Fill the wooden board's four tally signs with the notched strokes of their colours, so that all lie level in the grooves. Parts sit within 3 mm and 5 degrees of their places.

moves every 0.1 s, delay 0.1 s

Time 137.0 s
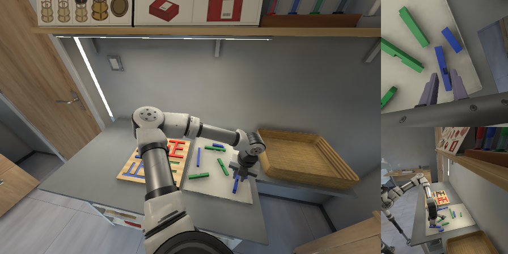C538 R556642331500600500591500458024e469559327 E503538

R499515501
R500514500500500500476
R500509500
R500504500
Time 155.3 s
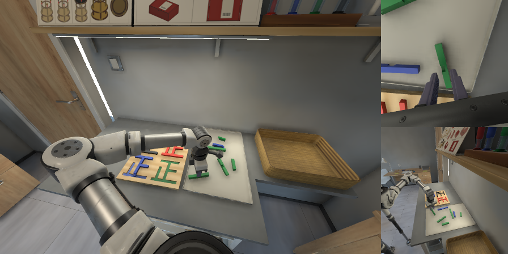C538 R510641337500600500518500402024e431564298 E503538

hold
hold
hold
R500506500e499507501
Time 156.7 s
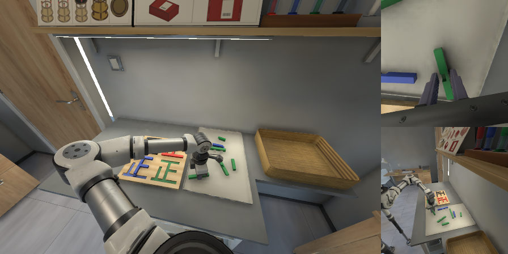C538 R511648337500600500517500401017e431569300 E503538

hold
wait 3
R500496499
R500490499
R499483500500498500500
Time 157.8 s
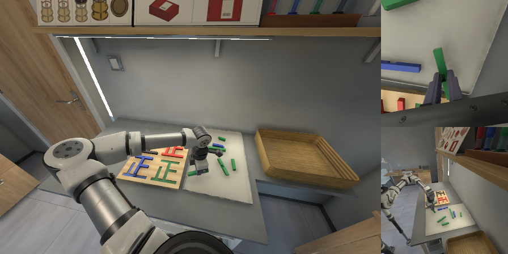C538 R509640338500600500528500404013e431565298 E503538

R480496511500457500500
R478499512500453500500
R477500512500452500500
R477500512500452500500
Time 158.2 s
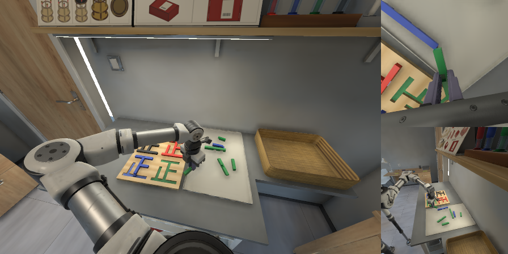C538 R501637342500600500577500437013e428561293 E503538

R477500512501452500500
R477500512501452500500e495497490
R477500512500451500500
R477500512500451500500
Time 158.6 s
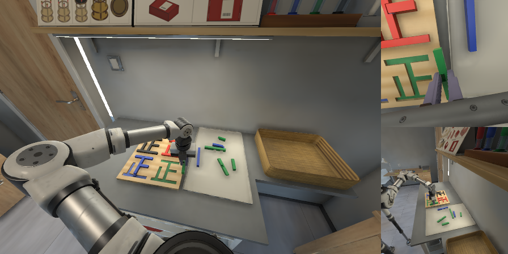C538 R491637347500600500600500503013e426559288 E503538

R477500512500452500500
R478500512501452500500
R478500512501452500500
R479502511500456500500
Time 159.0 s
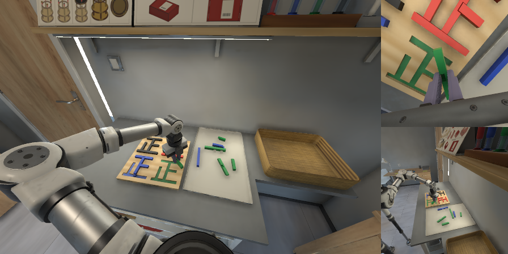C538 R481637352500600500573500569013e425556285 E503538

R482504510500461500500
R487507507500471500500
R491508504500482500500
R495509502500491500500
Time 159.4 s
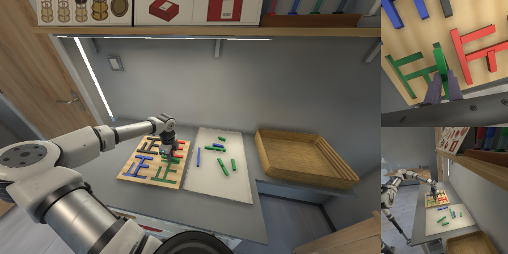C538 R473639356500600500524500597013e426555284 E503538

R499508501
R500506501
R500504500500500500500
hold
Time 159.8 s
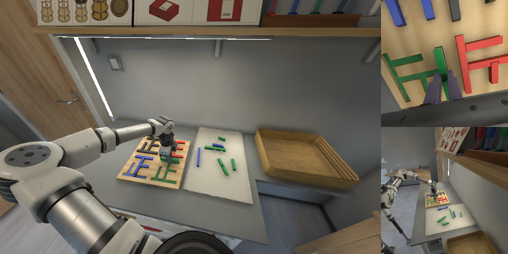C538 R472642357500600500516500599013e426556285 E503538

hold
hold
R500501500
R500503500500500499500
R501504500
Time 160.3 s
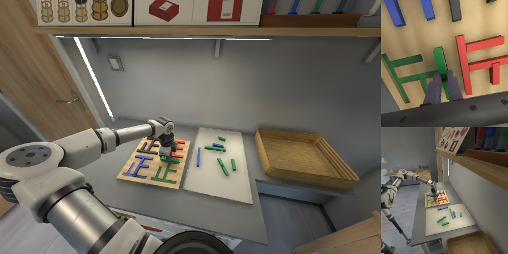C538 R472643357500600500516500599013e425556285 E503538

R500505500
R500504500
R500504500
R500503500
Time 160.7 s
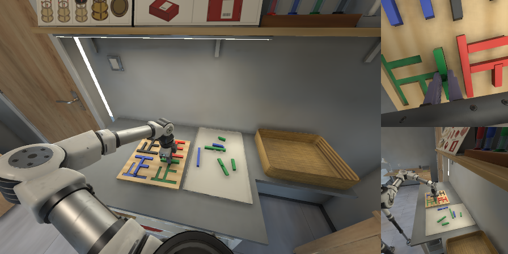C538 R472645357501600500516500599013e425558285 E503538

R500503500
R500503500
R500503500
R500503500
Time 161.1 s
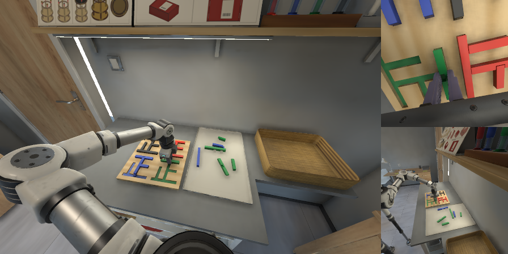C538 R472646357501600500516500599013e425558286 E503538

hold
hold
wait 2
R500500500499500500511
hold
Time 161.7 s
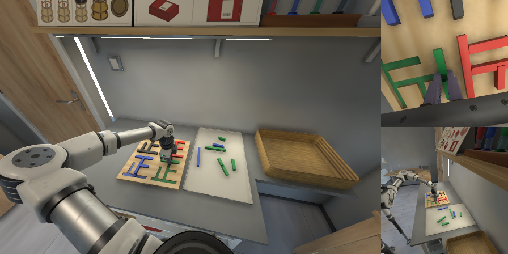C538 R472647357500600500516500599013e425559286 E503538

hold
hold
hold
hold
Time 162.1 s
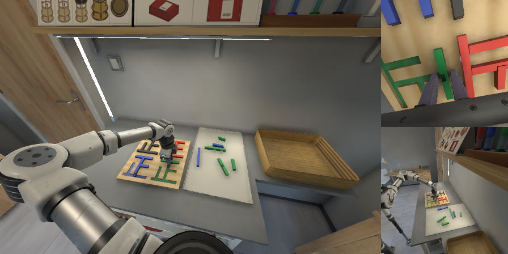C538 R472647357500600499516501599024e425558286 E503538

R500498500
R500495500
R502491500
R505487499500502500500
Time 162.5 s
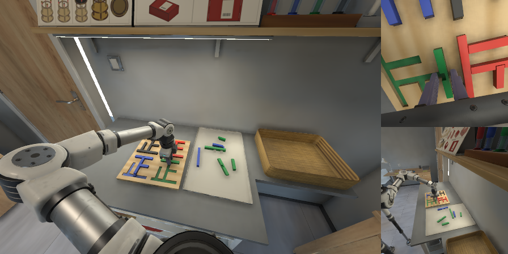C538 R472645357500600499516501599024e425558286 E503538

R513486498500506500500
R525487497500512500500
R539491497500518500500e509500516
R551496496500523500500
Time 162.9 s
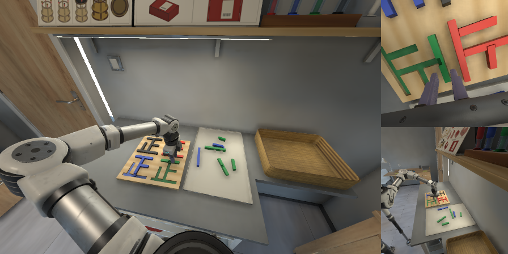C538 R480640356500600499528501596024e427555287 E503538

R559499494500527500500
R562500494500529500500
R563500493500529500500
R563500493500529500500
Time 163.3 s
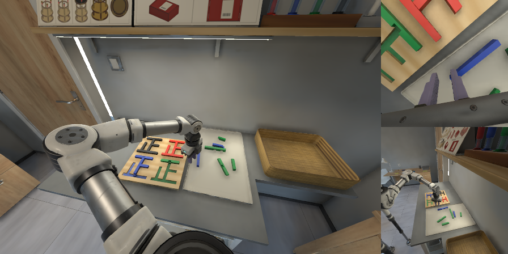C538 R502639354500600499559501580024e435556300 E503538

R562500494501528500500
R561501494501528499500
R554502494500525499500
R544503496500520500500
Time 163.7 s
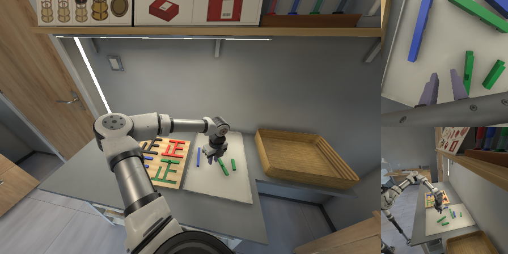C538 R532639352500600500590500544024e450558315 E503538

R530504497500514500500
R517504498500508499500
R507504500
R502503500
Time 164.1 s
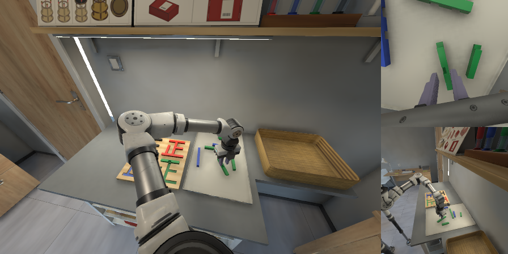C538 R543641351500600500596500527024e460560323 E503538

R500502500500500500500
hold
hold
R500506500
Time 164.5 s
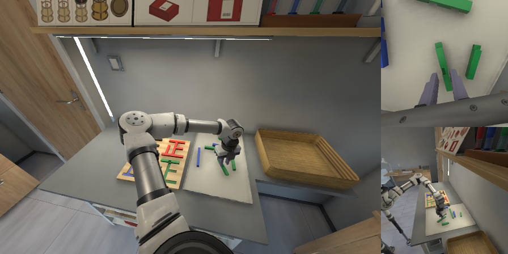C538 R543642351500600500596500527024e461561323 E503538

R500512500500501500500
R500515500
R500514500
R500509500
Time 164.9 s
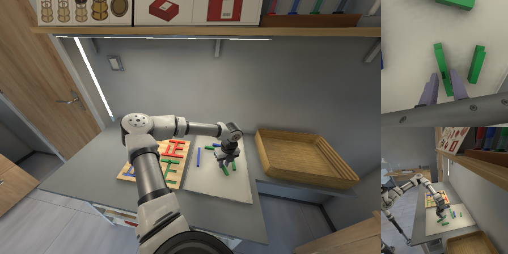C538 R543647351500600500597500526024e461563324 E503538

hold
hold
R500500500500500500476
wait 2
R500501500
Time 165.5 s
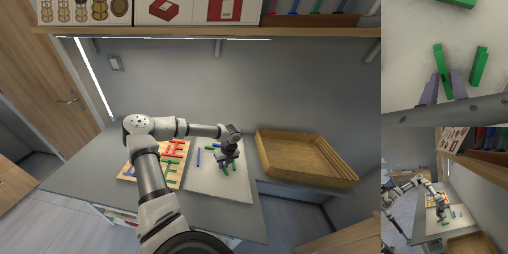C538 R543648351500600500597500526024e461564324 E503538

hold
hold
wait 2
R500496500
R500490500
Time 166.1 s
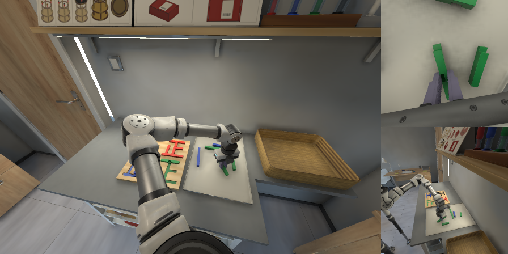C538 R543648351500600500597500526013e461564324 E503538

R498483500500502500500
R495479500500506500500e494493495
R489479499500515500500e488495492
R482483498500525500500
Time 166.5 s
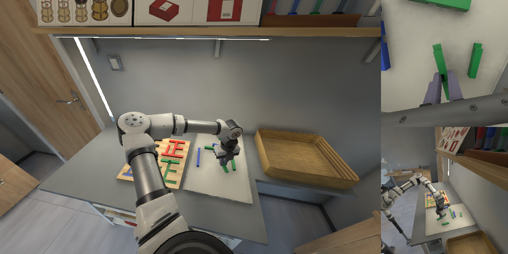C538 R542641351500600500598500519013e460562323 E503538

R475490498500535500500
R469496497500543501500
R466500497500547501500
R465501497500549500500
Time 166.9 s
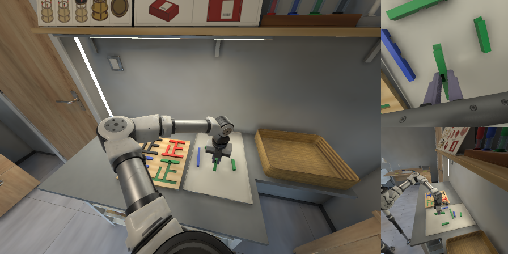C538 R530637349500600500594500465013e450561317 E503538

R465500498500549500500
R465500498500549501500
R465500497500549501500
R465500497500550501500
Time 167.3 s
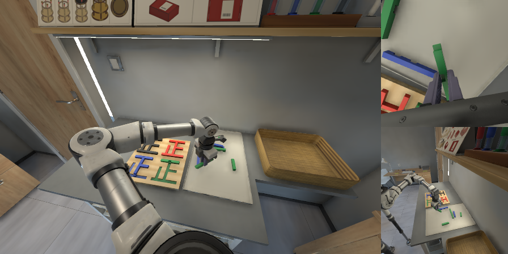C538 R515637348500600500547500412013e439564307 E503538

R465500497500550501500
R465500497500549500500
R465500497499549500500
R465500497500549501500
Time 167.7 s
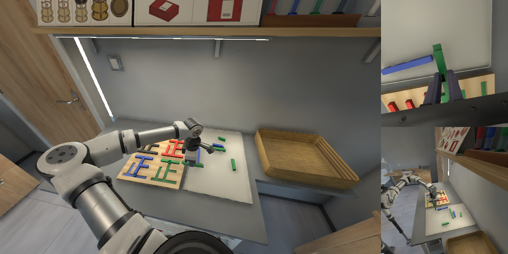C538 R500637347501600500476501403013e429567296 E503538

R465500497500549501500
R465500497500550501500
R465500497500550501500
R466501497500548501500
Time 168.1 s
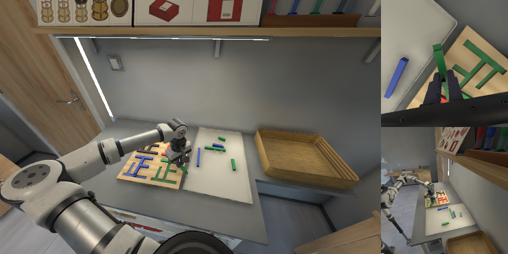C538 R485637345500600500417500444013e422569284 E503538

R468502498500545501500
R472503498500540500500
R480504498499529500500
R487506499500519501500
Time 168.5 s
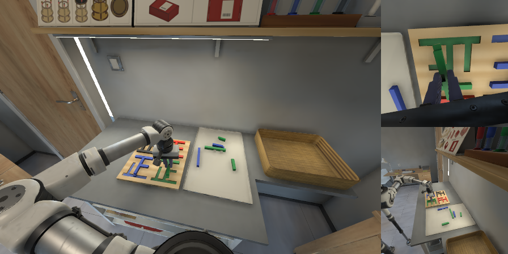C538 R472638344501600500400501503013e417572274 E503538

R494506500500510501500
R498506500
R500505500
R500503500
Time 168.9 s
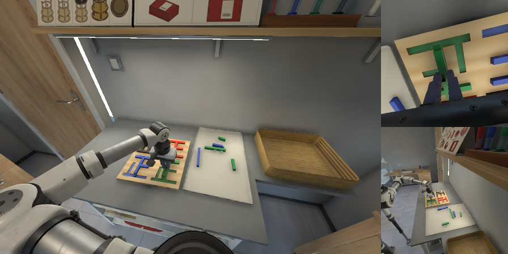C538 R470641344500600500401500515013e417573272 E503538

hold
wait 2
R500502500
R500503500500500499500
R501504500
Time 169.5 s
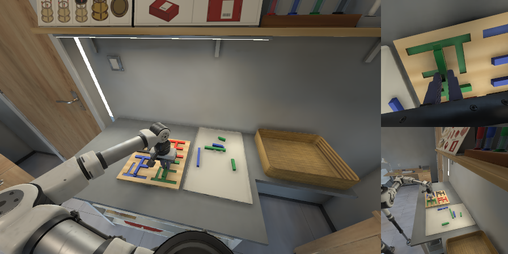C538 R470641344500600500401500515013e417574272 E503538

R500505500
R500506501
R500505501
R501504501
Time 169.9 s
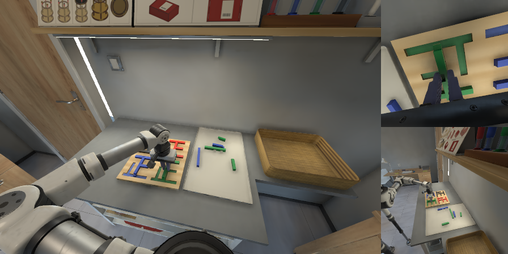C538 R470644344501600500401501515013e416575272 E503538

R500504500
R500503500
R500503501e500506501
R500504501
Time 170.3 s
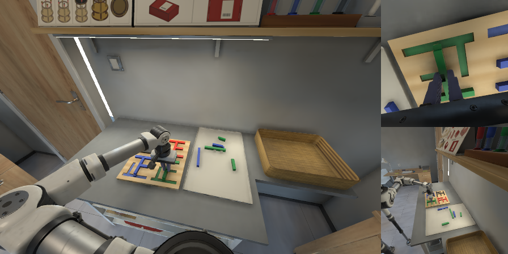C538 R470645344501600500401501515013e416576272 E503538

R500505501
R500503500
hold
R500500500501500500500
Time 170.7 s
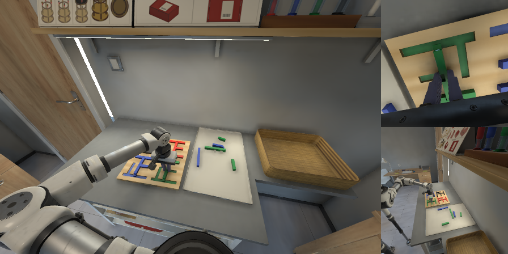C538 R470647344501600500401501515013e417578273 E503538

hold
R500500500500500500511
hold
hold
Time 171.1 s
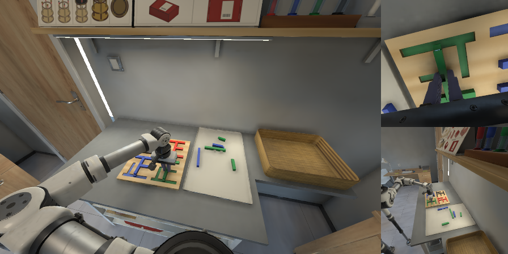C538 R470647344500600500401500515013e416578273 E503538

hold
hold
hold
hold
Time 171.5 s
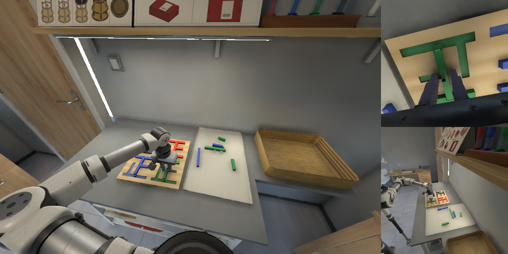C538 R470647344500600500401500515024e416578273 E503538

R500497500
R501493500
R503489502500499500500
R506486505500497500500
R516487511500493500500
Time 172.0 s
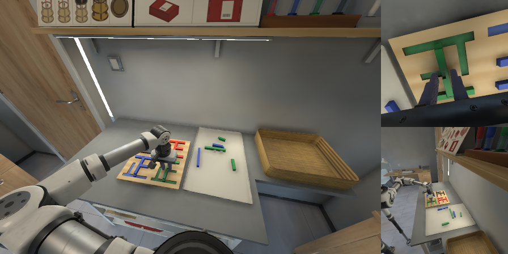C538 R471645344500600500401500515024e417576273 E503538

R527489519500488500500
R538493528500483500500
R546497534500480500500
R551500537500478500500
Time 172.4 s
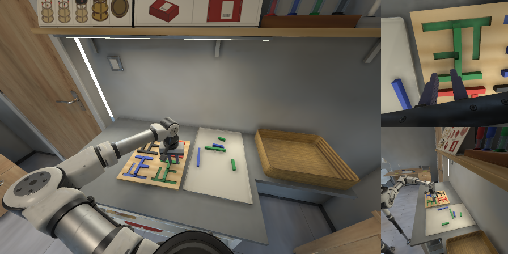C538 R481640352500600500400500498024e422574285 E503538

R553500538500477500500
R553500538501477499500
R552500538501477499500
R552500538500477500500
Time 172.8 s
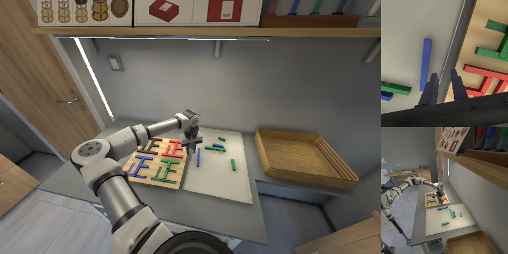C538 R503640369500600500406500465024e438574308 E503538

R553500538500477500500
R553500538501477499500
R551500537501477499500
R550500537500477500500
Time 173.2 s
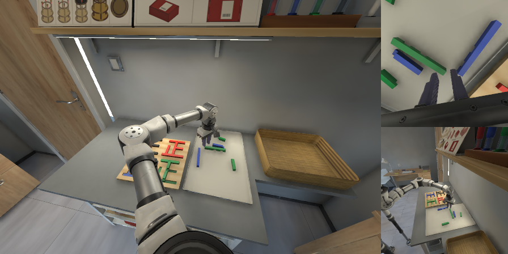C538 R525640386500600500424500436024e460574325 E503538

R548501536500478500500
R541503530501482500500
R531504523501486500500
R518504514501492500500
